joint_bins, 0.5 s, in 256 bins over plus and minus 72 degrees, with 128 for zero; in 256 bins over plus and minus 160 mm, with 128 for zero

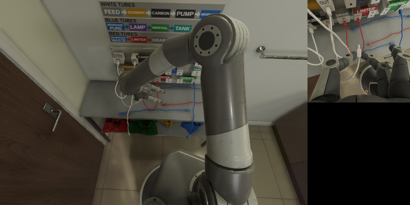R joints -26 46 39 112 112 -60 45, 458 412 1018, 48 -4 -88, 2 -100 6, 7, tips 0 -16 175, 30 95 176, 0 14 178, -30 95 176. Torso joints 918. Base. Head 22 60. Camera 2 182 1770, 47 19 -86, 37 -93 0

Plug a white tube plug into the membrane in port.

136 140 119 121 74 143 131 0 128 128 128 128 128 128 128 128 128 128 128 128 127 128 128 128 128 128
